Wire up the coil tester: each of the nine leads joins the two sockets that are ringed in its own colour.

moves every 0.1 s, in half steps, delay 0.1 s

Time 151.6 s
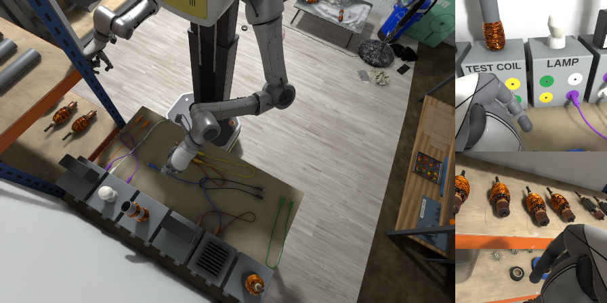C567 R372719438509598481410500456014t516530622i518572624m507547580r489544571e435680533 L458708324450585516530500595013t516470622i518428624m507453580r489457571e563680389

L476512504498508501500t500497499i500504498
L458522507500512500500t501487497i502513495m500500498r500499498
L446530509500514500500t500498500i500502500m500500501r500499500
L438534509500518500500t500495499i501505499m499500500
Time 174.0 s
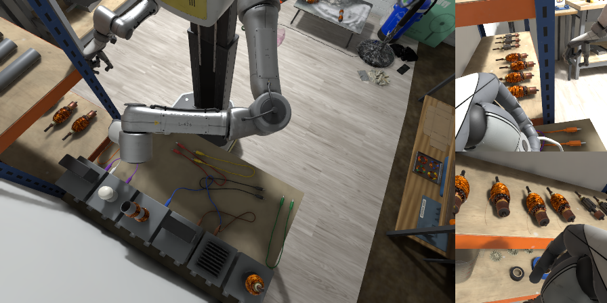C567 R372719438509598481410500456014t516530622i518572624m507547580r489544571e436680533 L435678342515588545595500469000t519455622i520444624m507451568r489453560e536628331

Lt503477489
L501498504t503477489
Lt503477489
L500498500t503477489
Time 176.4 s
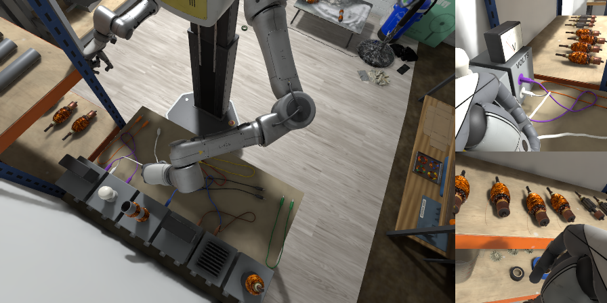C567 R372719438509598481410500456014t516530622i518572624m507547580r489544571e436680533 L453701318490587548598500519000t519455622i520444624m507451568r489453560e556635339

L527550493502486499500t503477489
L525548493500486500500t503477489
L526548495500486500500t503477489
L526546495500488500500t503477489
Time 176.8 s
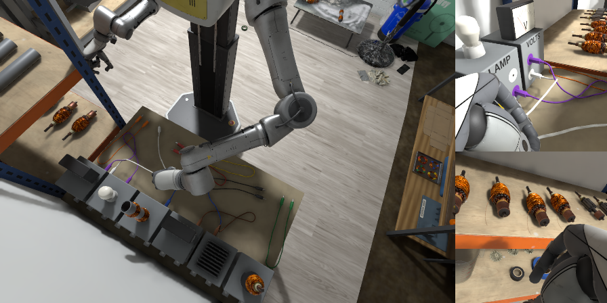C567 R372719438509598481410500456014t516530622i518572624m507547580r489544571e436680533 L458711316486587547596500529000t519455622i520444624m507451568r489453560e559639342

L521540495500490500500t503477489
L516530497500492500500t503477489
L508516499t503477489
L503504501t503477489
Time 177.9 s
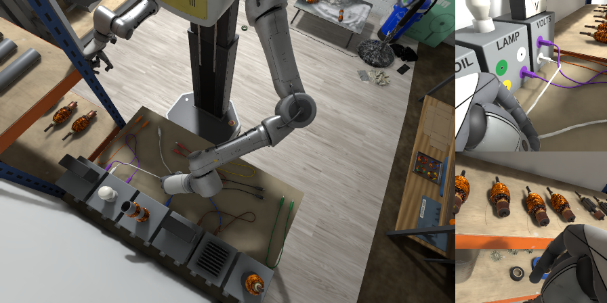C567 R372719438509598481410500456014t516530622i518572624m507547580r489544571e436680533 L462719315483587547594500535000t519455622i520444624m507451568r489453560e561643345

Lt503477489
Lt503477489
Lt503477489
Lt502480490i504519487m500500501r500500501
L499498503501498502500t500494496i501506494m500502504r500502505
Lt498509500i499491499m500501507r500501506
Lt497515501i498485500m500501507r500503508
L499498503t497516501i498484500r500502507
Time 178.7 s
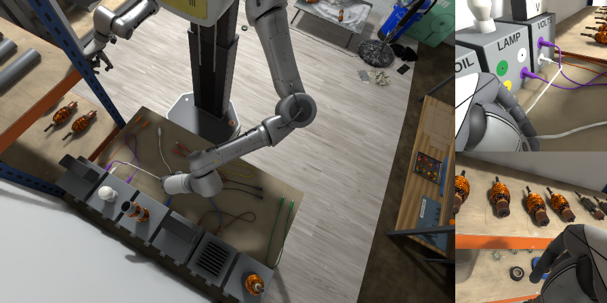C567 R372719438509598481410500456014t516530622i518572624m507547580r489544571e436680533 L462719315482586547593500536000t518458621i519440623m507453573r489455565e561643346

hold
L498494505t500503500i500497500m500500505
L497484510i500501500
L495472515
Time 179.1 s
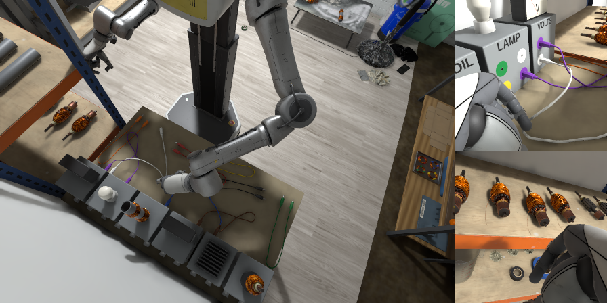C567 R372719438509598481410500456014t516530622i518572624m507547580r489544571e436680533 L462718315482586547593500536015t516471622i518427623m507453578r489457571e561643346

L493464517t500499500i500501500
L492460520e512474492
L492458520
L493462517
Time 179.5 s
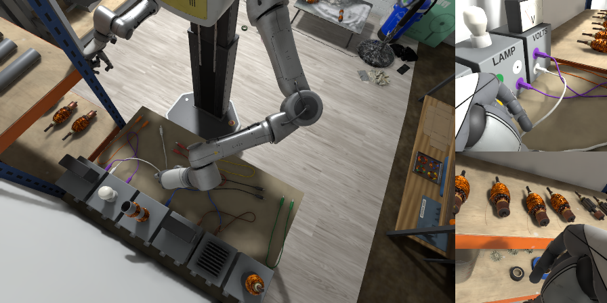C567 R372719438509598481410500456014t516530622i518572624m507547580r489544571e436680533 L460711318482587547593501536014t516470622i518428623m507453580r489457571e564640345

L495470515
L495480510500500500500
hold
hold
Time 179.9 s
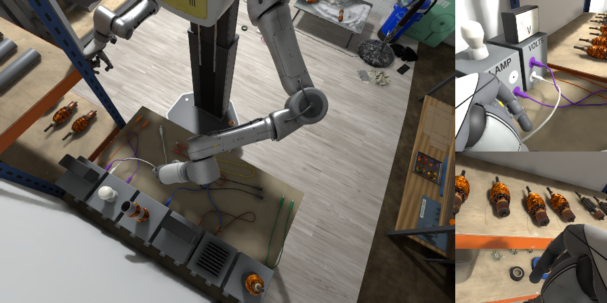C567 R372719438509598481410500456014t516530622i518572624m507547580r489544571e436680533 L459706320482587547593500536013t516470622i518428623m507453580r489457571e566636344

hold
L495498515500502500500
L489496529500504500500
L483496547500506500500
L477496561503506501500
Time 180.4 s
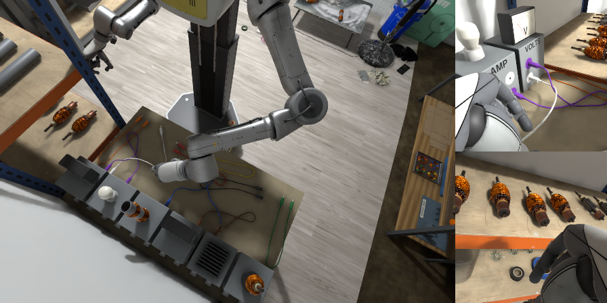C567 R372719438509598481410500456014t516530622i518572624m507547580r489544571e436680533 L458706323482587547594500535013t516470622i518428623m507453580r489457571e566636344

L471502578503508501500
L468510588503512501500
L466522589503512501500
L468534583504510501500
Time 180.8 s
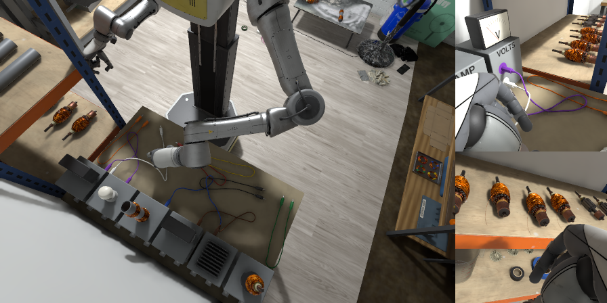C567 R372719438509598481410500456014t516530622i518572624m507547580r489544571e436680533 L453707337485586549596500529013t516470622i518428623m507453580r489457571e565639345

L475542566503508501500
L482542551
L491536533500502500500
L497526520
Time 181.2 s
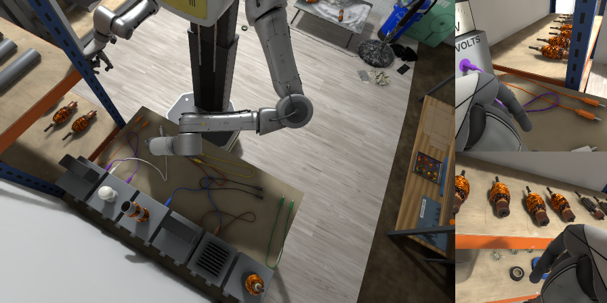C567 R372719438509598481410500456014t516530622i518572624m507547580r489544571e436680533 L448715351487585551597500524013t516470622i518428623m507453580r489457571e561647348

L498512507
L499504503
hold
hold
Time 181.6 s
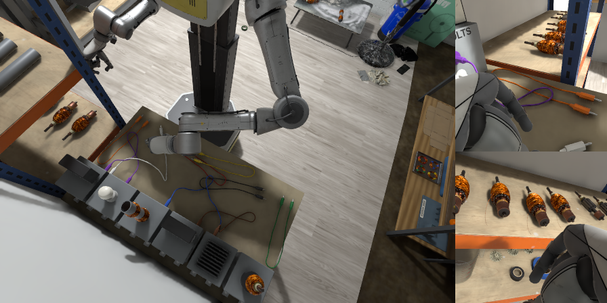C567 R372719438509598481410500456014t516530622i518572624m507547580r489544571e436680533 L447719353488585552597500523013t516470622i518428623m507453580r489457571e560650349

L498502513t500498500i500501500
L495506529500502500500t501495500i501504500
L491510546
L490514555500502500500t500499500i499500500
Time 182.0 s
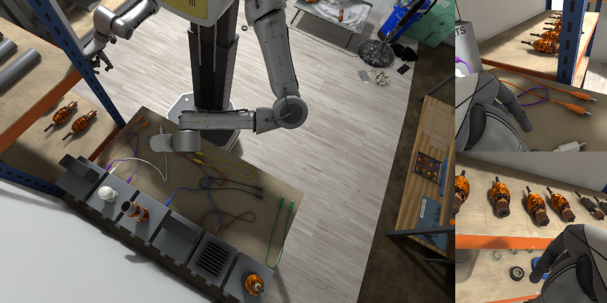C567 R372719438509598481410500456014t516530622i518572624m507547580r489544571e436680533 L446720357488585552597500523010t517467622i518430623m507453580r489457571e560651350

L490520555t500495498i500505498m500500499r500500499
L490526548500502500500t500499500i500501500m499500500r500499500
L494528530t500497499i500502499
L497528516t500493498i501506498m500500498r500500498
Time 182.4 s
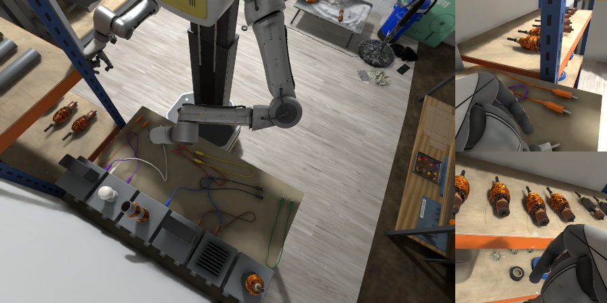C567 R372719438509598481410500456014t516530622i518572624m507547580r489544571e436680533 L444724367489585552598500521005t517464621i518433623m507453580r489456571e559657355

L500526506t500501501i500500501m500500501r500501500
L501522504m500500501
L501514502t499505502
hold
